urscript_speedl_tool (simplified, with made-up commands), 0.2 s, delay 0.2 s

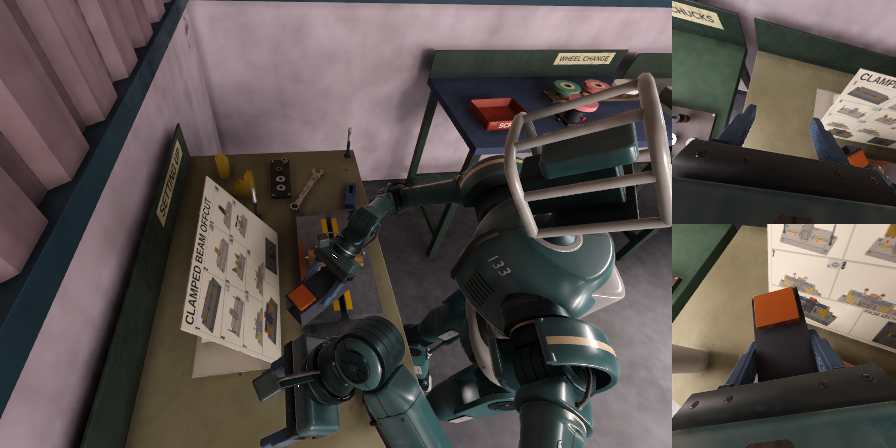R -10 746 435, -51 71 -49, -67 2 74, 65. L -64 534 123, -58 81 -8, -13 0 99, 74. Base. Camera 896, 4 75 66, 100 -5 0

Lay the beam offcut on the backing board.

right: speedl(in_tool([-0.089, 0.141, -0.130, -0.49, 0.00, 0.52]), a=5)
right: rq_move(128)
left: speedl(in_tool([0.000, 0.000, 0.000, 0.00, 0.00, 0.00]), a=5)
left: rq_move(82)
set_base([0.000, 0.000, 0.00])
